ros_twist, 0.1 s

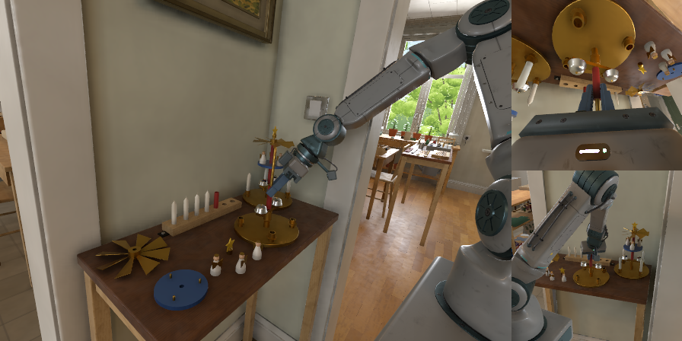R 549 -5 124, 44 37 -82, -64 77 0, 13. Base. Camera 103 500 369, 69 -67 -27, -67 -73 9

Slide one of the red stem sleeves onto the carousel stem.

twist: {linear: {x: 0.000, y: 0.000, z: 0.000}, angular: {x: 0.00, y: 0.00, z: 0.00}}
gripper: {position: 0.025}
cmd_vel: {linear: {x: 0.000, y: 0.000}, angular: {z: 0.00}}
